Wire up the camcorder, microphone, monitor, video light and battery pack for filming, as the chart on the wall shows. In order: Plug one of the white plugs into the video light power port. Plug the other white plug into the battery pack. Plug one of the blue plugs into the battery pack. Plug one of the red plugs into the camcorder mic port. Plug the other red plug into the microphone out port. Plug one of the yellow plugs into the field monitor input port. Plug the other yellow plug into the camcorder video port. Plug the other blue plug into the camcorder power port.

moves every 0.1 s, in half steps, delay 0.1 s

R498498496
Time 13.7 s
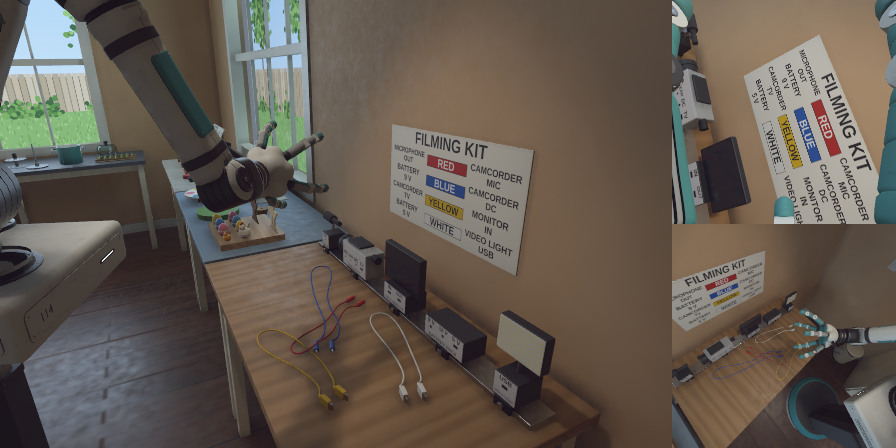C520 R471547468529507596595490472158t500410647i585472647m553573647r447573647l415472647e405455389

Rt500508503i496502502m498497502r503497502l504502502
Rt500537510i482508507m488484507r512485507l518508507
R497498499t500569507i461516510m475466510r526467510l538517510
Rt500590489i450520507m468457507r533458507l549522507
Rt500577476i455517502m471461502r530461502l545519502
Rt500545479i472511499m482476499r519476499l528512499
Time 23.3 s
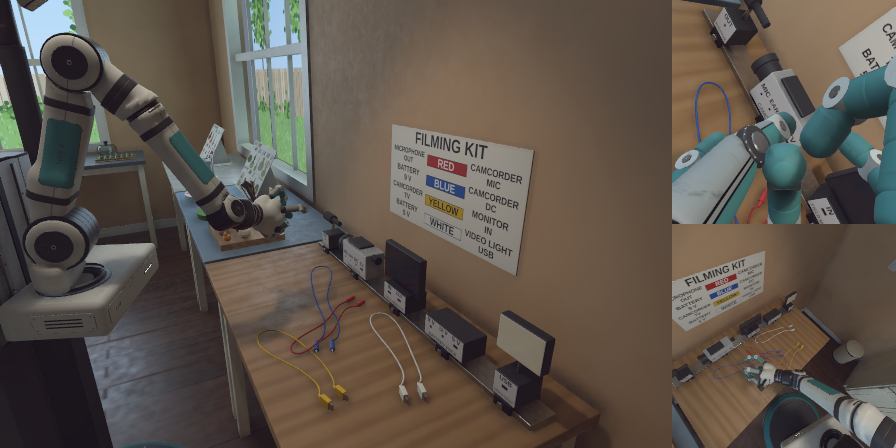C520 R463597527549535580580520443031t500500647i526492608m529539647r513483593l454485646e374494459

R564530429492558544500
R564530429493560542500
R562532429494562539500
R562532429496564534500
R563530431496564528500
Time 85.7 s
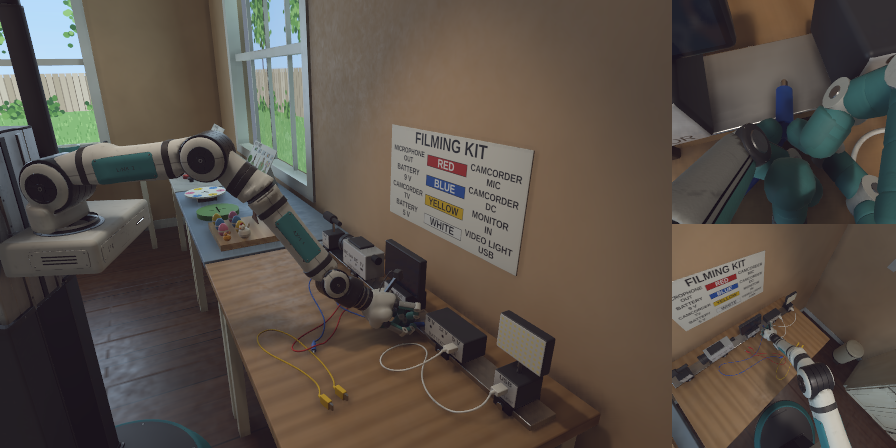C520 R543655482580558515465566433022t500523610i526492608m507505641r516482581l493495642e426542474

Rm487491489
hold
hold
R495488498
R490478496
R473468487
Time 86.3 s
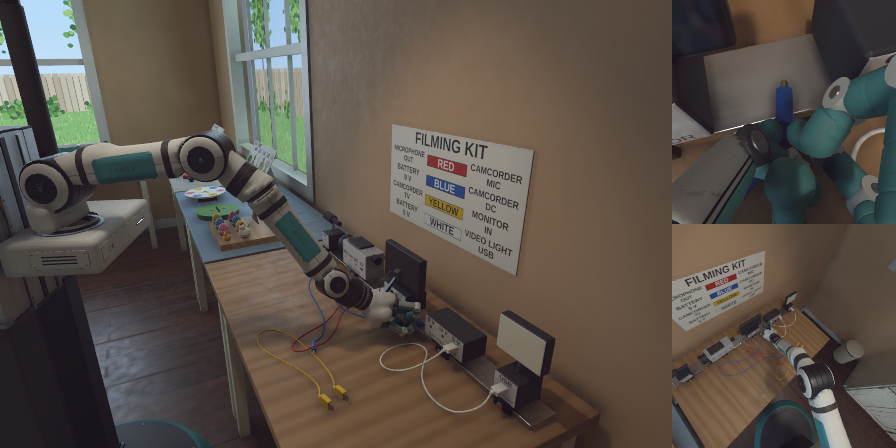C520 R543655482580558515465566433022t500523610i526492608m507506641r516482582l493496641e426541474

R454464478
R443460471502500499500
R440456468499500498500
R450454456491492495500
R467456444485484489500
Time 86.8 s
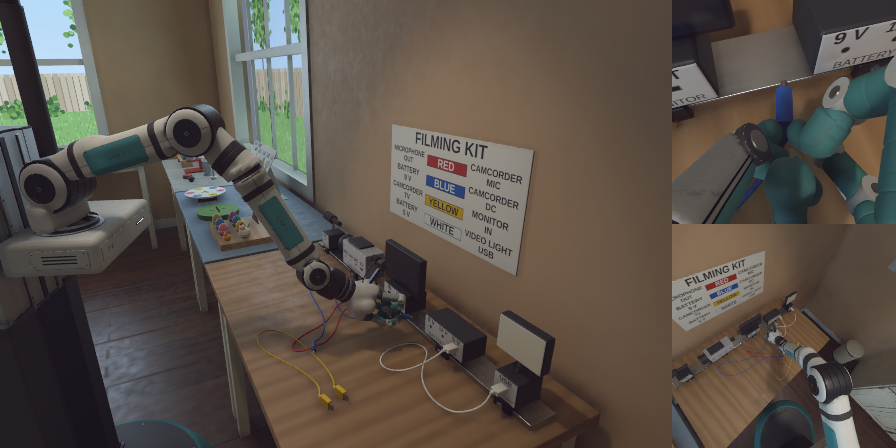C520 R531645476581557515466566433022t500523610i526492608m507506641r516481581l493496641e422526471

R497476434472474479500
R527498433463466474500
R543520457469472478500
R545528484481482484500
R536524503492492490500
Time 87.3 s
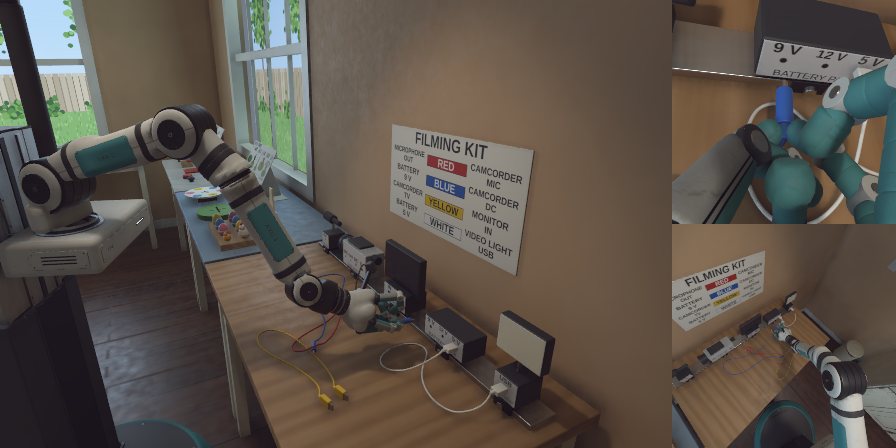C520 R533641461586547521494550414022t500523609i526492608m507506641r516482582l493496641e421528460

R520516507498498496500
R507506506
hold
R498498501
hold
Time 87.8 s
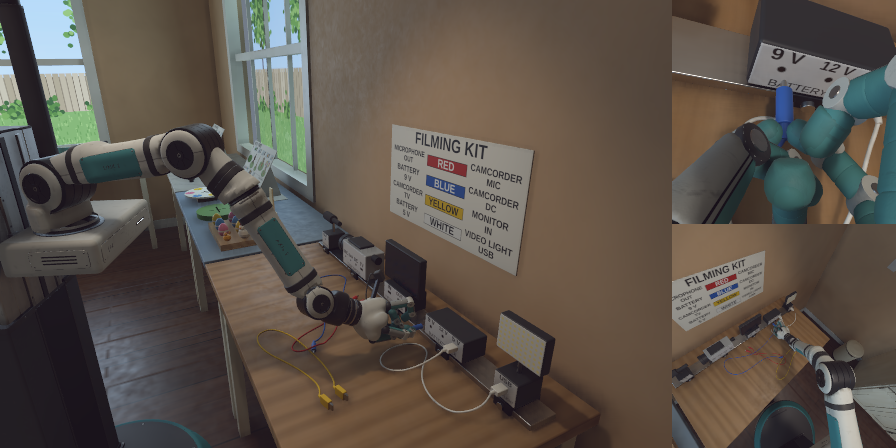C520 R538645462587545523499547412022t500523610i526492608m507506641r516481581l493496641e424536460

R500500500
R505504502
R510510504499498498500
R515508505
R513504506501498497500
R506500504
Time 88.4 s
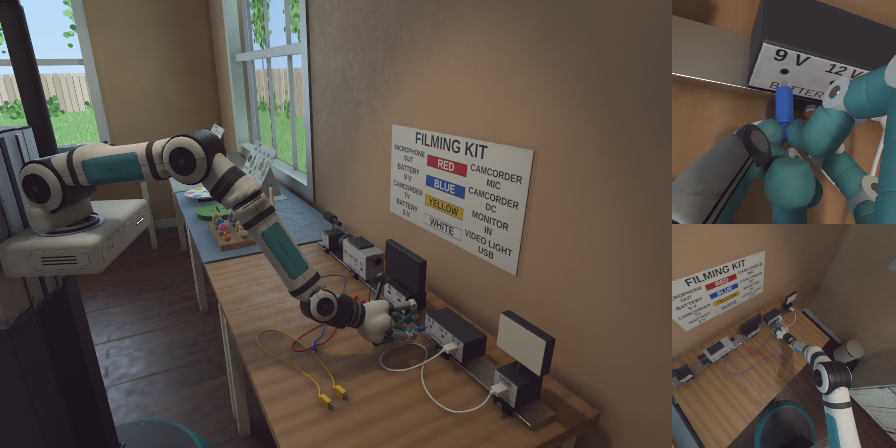C520 R541647463587544524500547412022t500523610i526492608m507506641r516482582l493496641e424540460

hold
R499498498
hold
hold
R501498502
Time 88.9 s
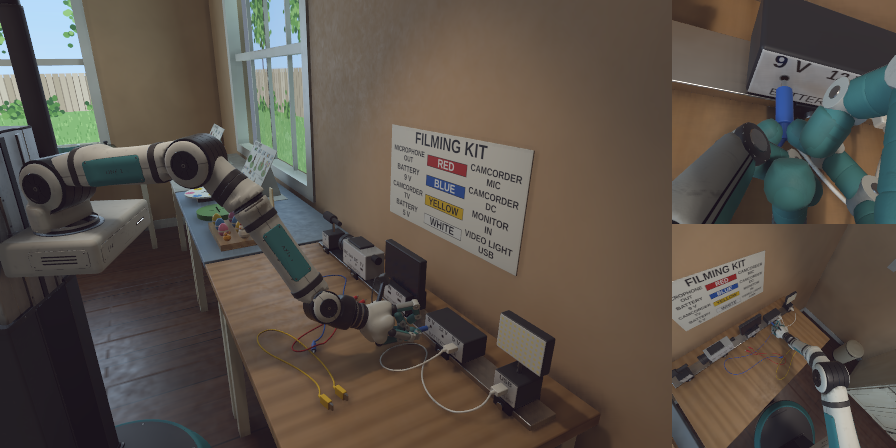C520 R542648463587543524501547412022t500523610i526492608m507506641r516481581l493496641e425541460

R503498503
R504496505
R506496504
R509494505
R509494507
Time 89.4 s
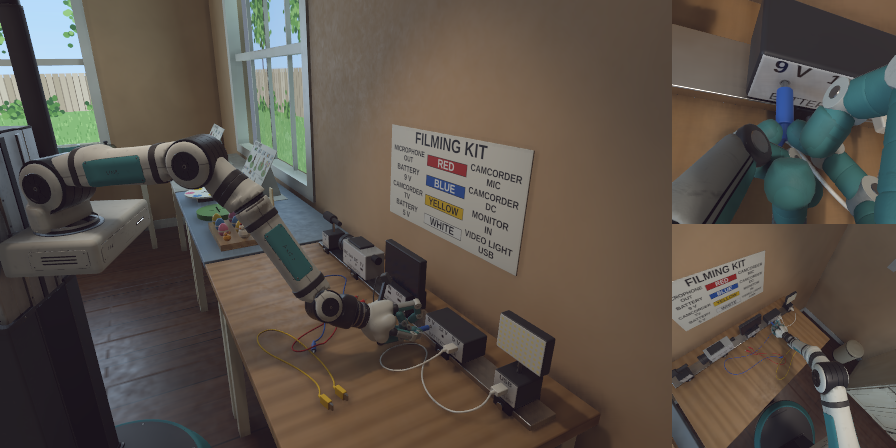C520 R543648464587543524501547412022t500523610i526492608m507506641r516482582l493496641e425542461

R511494506
R512494508
R513492510
R515490511
R518492512
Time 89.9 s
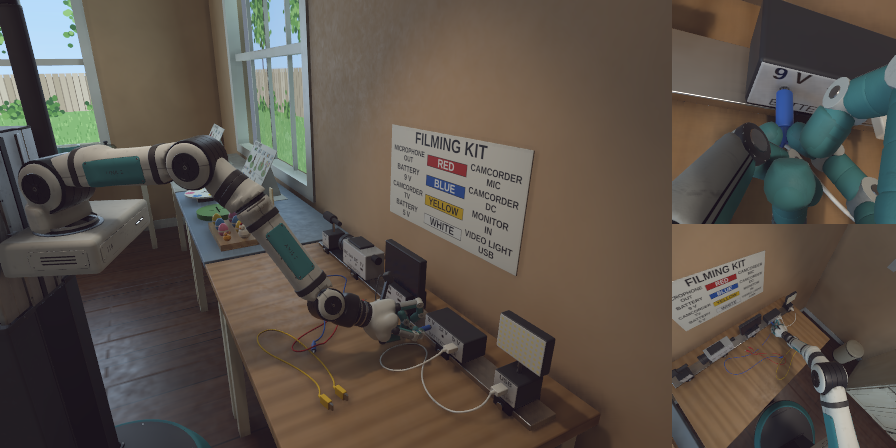C520 R544648464587544524500547412023t500523610i526492608m505508641r516481581l492498641e425542461

R515494511
R512492508
hold
hold
Rm505506500l492497500
hold
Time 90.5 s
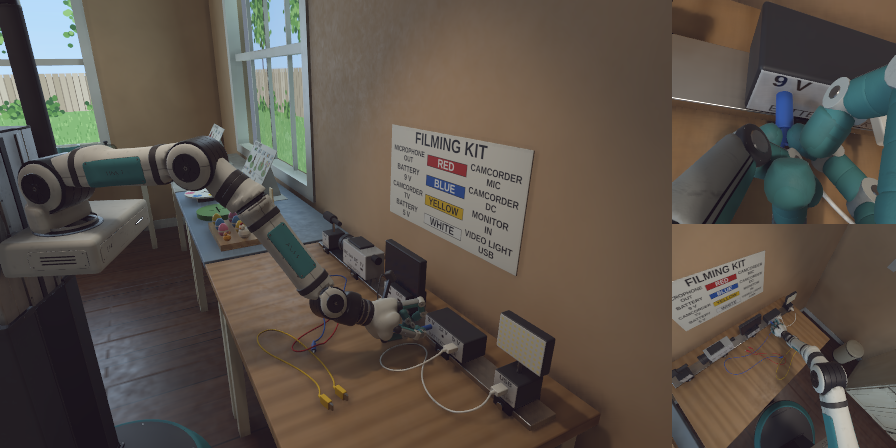C520 R545647465587544524500547412023t500523610i526492608m505509641r516482581l491498641e425543462

Rm506506500l493496500
Rm507505499l493495499
Rm506506502l493496502
Rm501501504l498499504
Rm496496501l505502502
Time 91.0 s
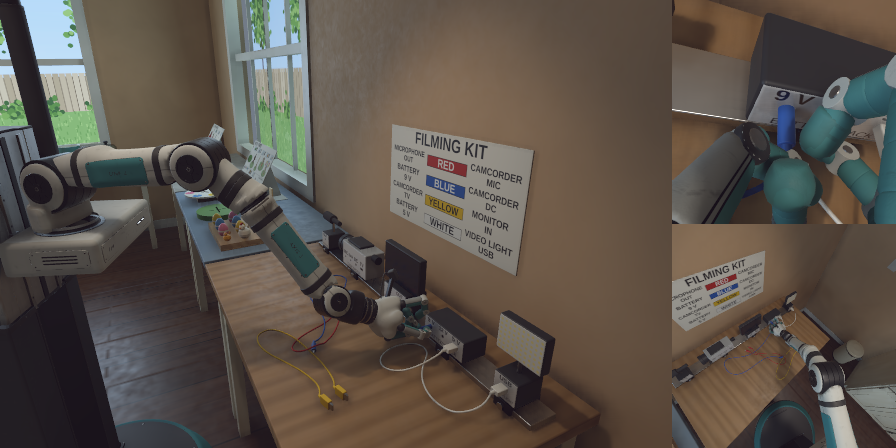C520 R547647467587543524501547412030t500523610i526492608m512516640r516481581l481494640e426543462

Rm495494501l506502501
Rm498497502l503501502
Rl499500503
Rm501502503l498500503
hold
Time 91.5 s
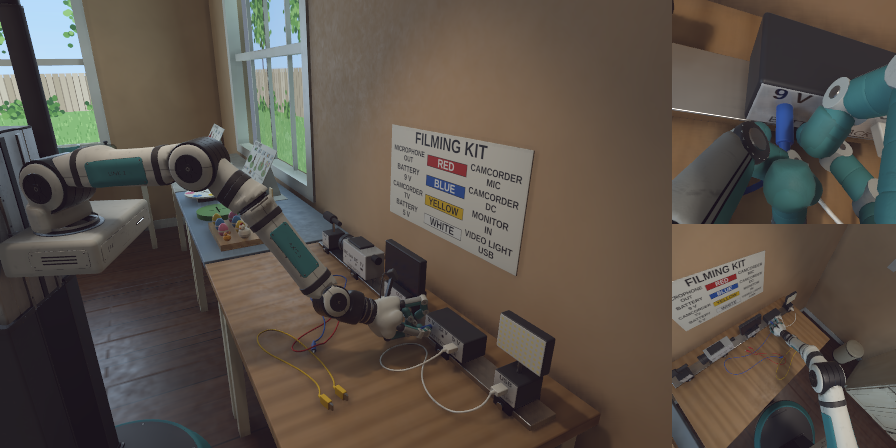C520 R547647466587543524501547412027t500523610i526492608m510514645r516481580l483494646e425543462

R496496500
R487490499
R476480495
R461470488
R446462483
R428456482501498502500
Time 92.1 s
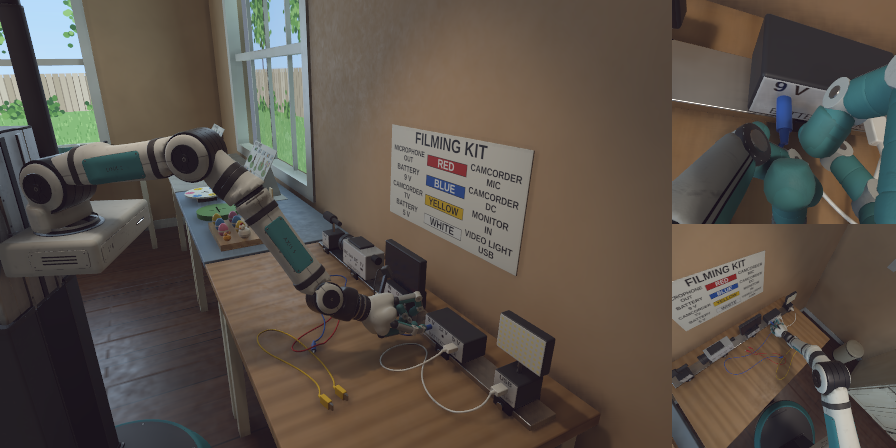C520 R542643465587543524501547412028t500523610i526492608m511515646r516481581l482495646e424537461

R416456491504496505500
R413470531509492511500
R415490571511486517500
R419500593513484516500
R423502598514484518500
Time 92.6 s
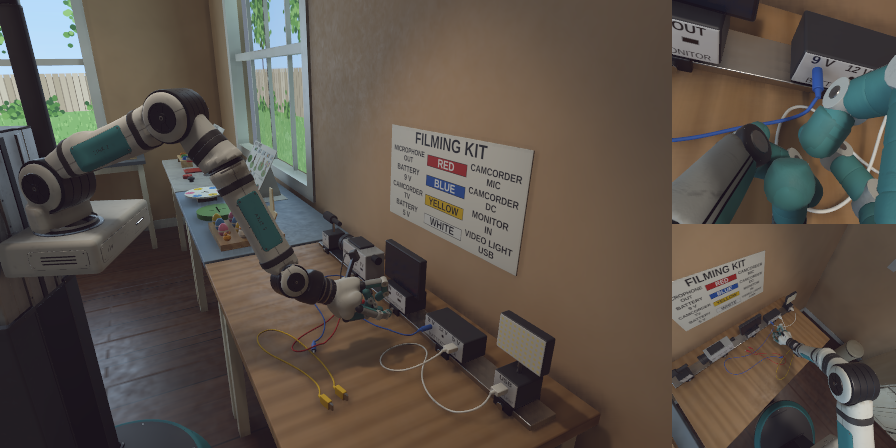C520 R520635470582548531502552415028t500523609i526492608m511515646r516481581l482495646e417517461

R423504598514482518500
R424504600514480518500
R426508599512480519500
R431512595511482517500
R455530581507486512500
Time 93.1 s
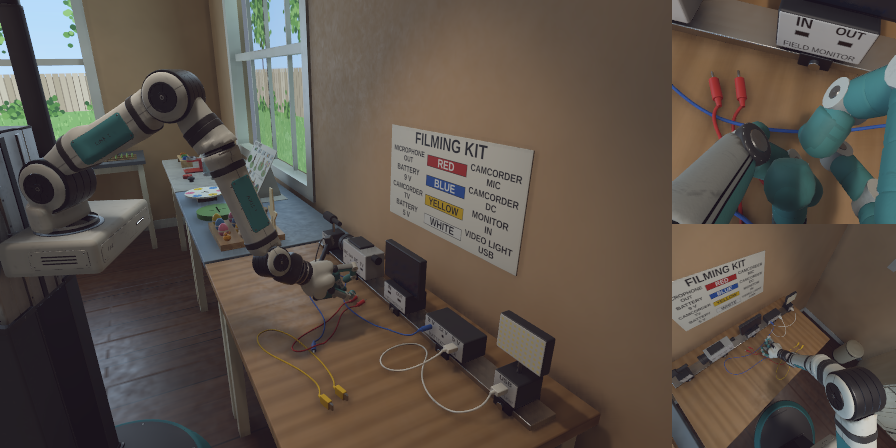C520 R500636498567555549506562422028t500523610i526492608m511515646r516481581l482495646e414509471

R481546560506490509500
R497544536
R504530516
R504512505500498500500
hold
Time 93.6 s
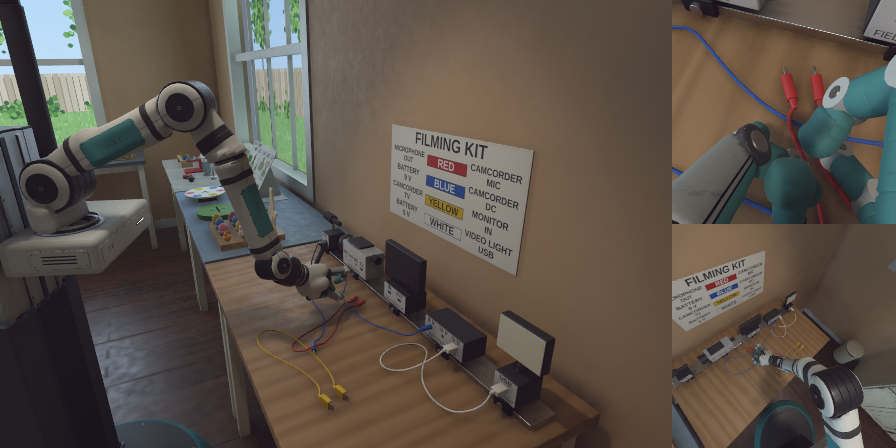C520 R495646513559557556507566425028t500523610i526492608m511515646r516482581l482495646e418516477

hold
hold
R507504506500508500500
R518510517500516500500
R532520530499524498500
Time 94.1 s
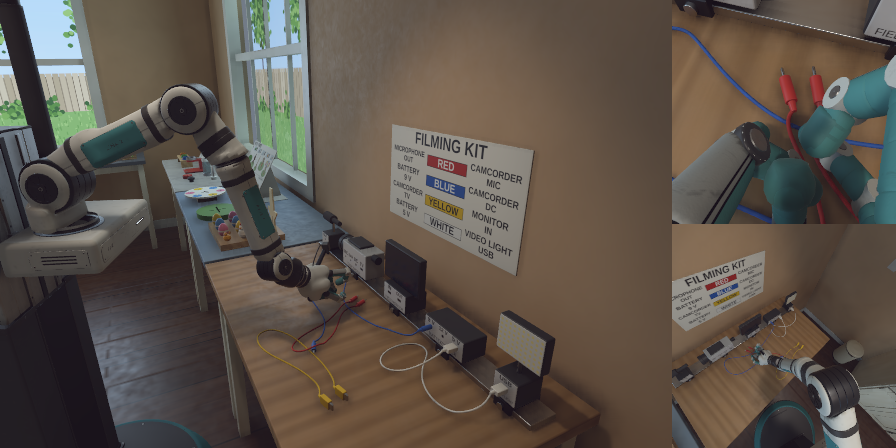C520 R496648514561558554504566425028t500523610i526492608m511515646r516481581l482495646e419517478

R541526537499530498500
R536528535500528500500
R526524526500522500500
R512522513500512500500
R502518506
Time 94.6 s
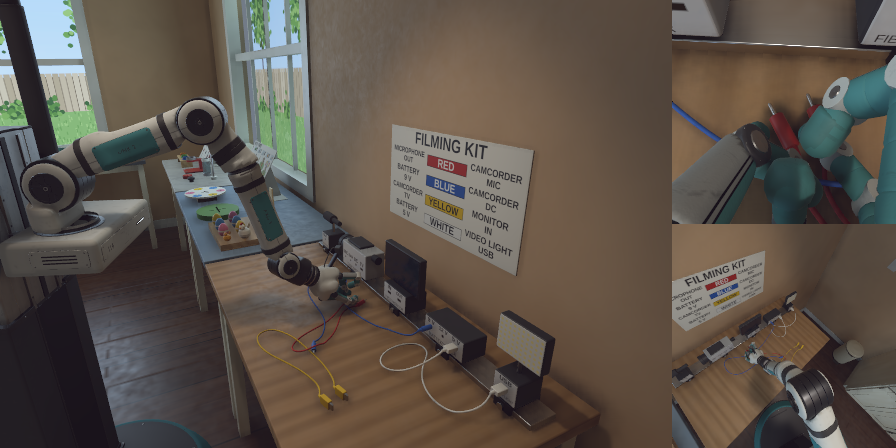C520 R506655522571558540488566426028t500523610i526492608m511515646r516481581l482495646e421524490

R496514502
R494506502
R496502500m500500501
R497500499
hold
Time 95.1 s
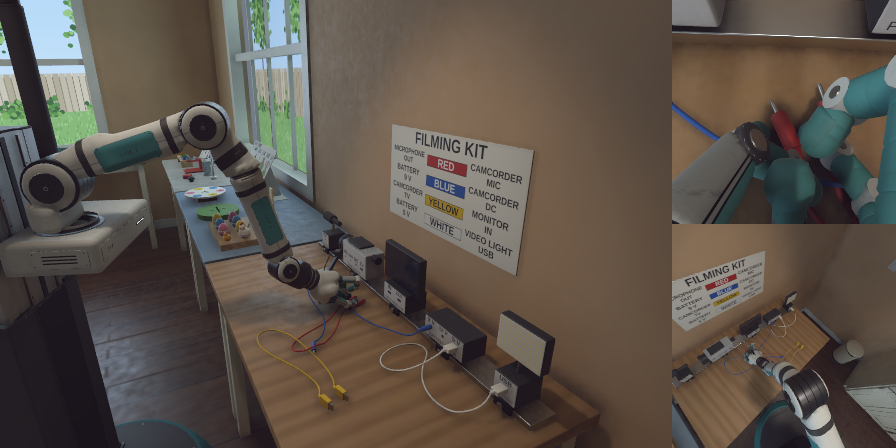C520 R505658522572558539487566426028t500523610i526492608m511515647r516481581l483494646e422527491

hold
Rm498501499l499500501
Rm493494499l508503499
hold
Rm495494499l508504499
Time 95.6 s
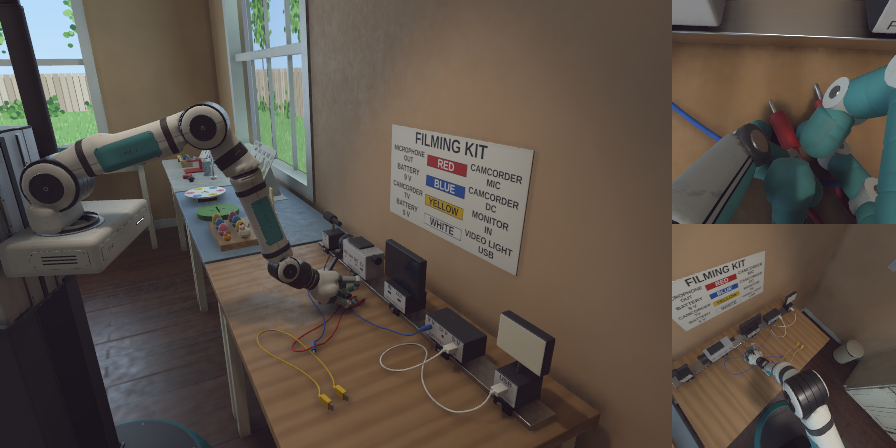C520 R505658523572558539487566426026t500523610i526492608m509512647r516481581l486495647e422527491

Rm495494499l508503499
Rm494494499l508504499
Rl508505498
Rm491492495l510506495
Rm490492493l510507493
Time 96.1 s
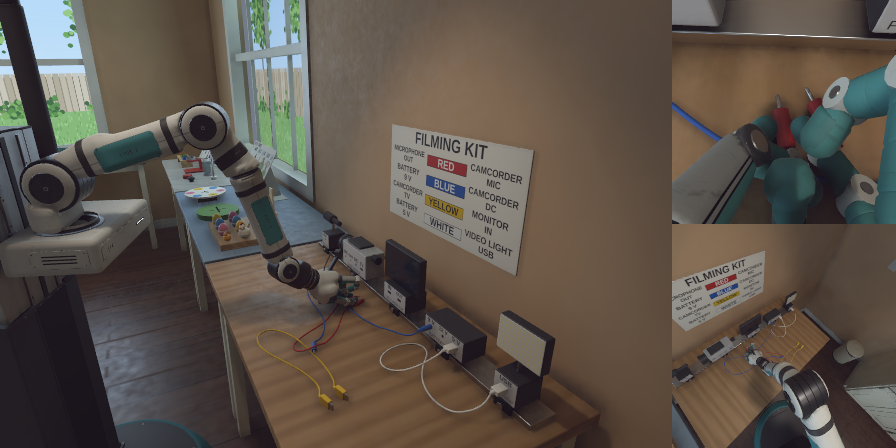C520 R505658523572558539487566426024t500523609i526492608m508509649r516481581l489495650e422527491

Rm491496495l505507495
hold
hold
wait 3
R497490499
R499480498
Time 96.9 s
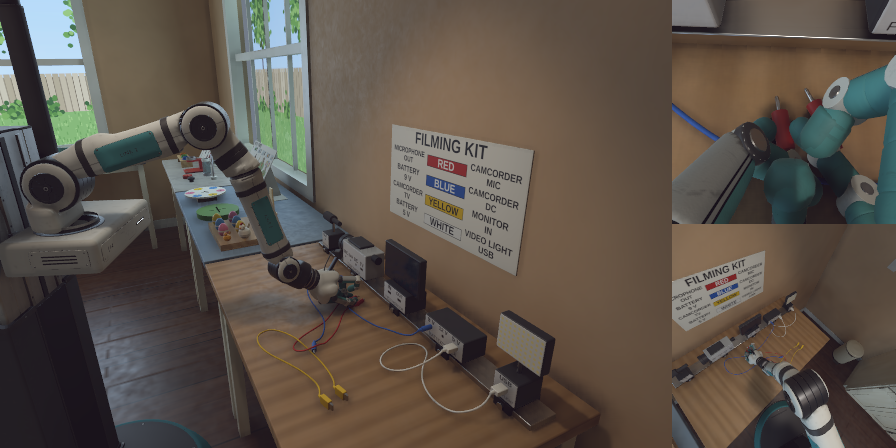C520 R505658523572558539487566426024t500523610i526492608m507509649r516481581l488496649e422527491

R505474502501502497500
R511474506
R523478514500504500500
R536482520500506500500
R542488524
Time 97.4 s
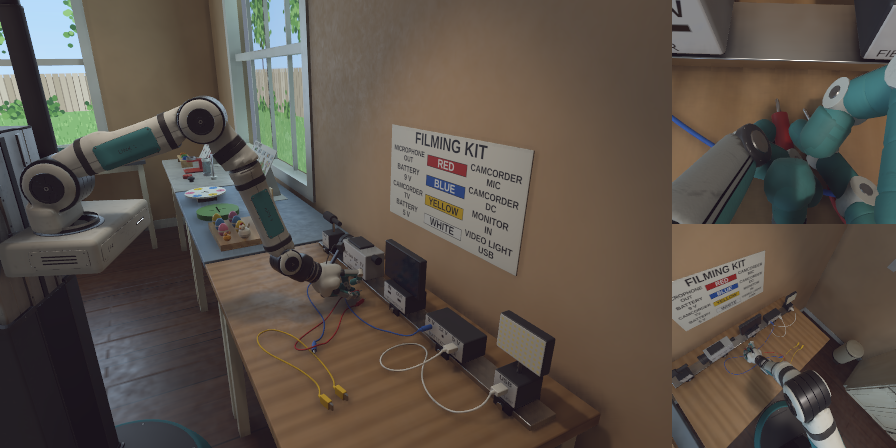C520 R508653524573557538486566426024t500523610i526492608m505511649r516481581l486497649e420524492

R541492522500504500500
R541496522
R541500520
R534500514
R523500510
